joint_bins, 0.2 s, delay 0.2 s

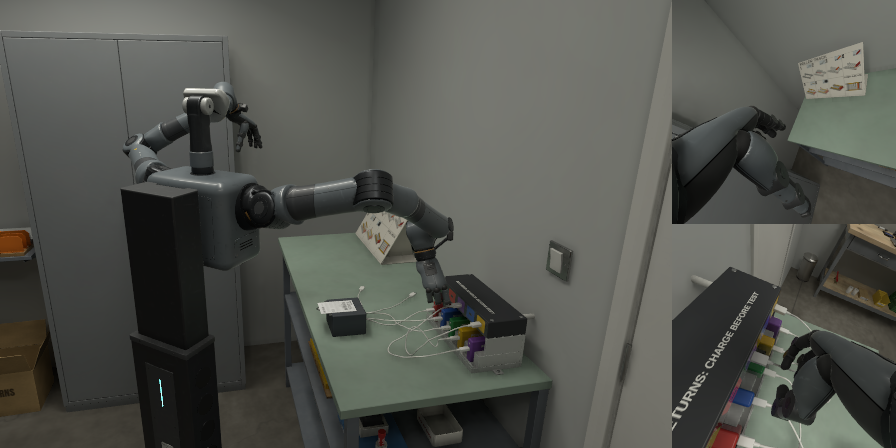R joints -19 109 -12 89 -91 68 -28, 384 -604 1004, 39 -3 -92, -79 -53 -31, 11, tips 17 27 107, 26 66 109, 6 43 75, -13 40 67. L joints 76 81 -33 121 86 -97 58, 522 209 1384, 0 0 -100, -100 0 0, 96, tips 17 13 122, 29 -106 123, 6 -107 125, -18 -107 121. Torso joints 767. Base. Camera -961 -962 1668, 84 45 -30, 47 -88 1

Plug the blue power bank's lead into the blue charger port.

161 102 113 132 101 147 124 30 128 128 128 128 128 128 128 128 128 128 128 128 128 129 129 130 129 128 129 255 128 128 128 128 128 128 128 128 128 128 128 128 129 128 128 128
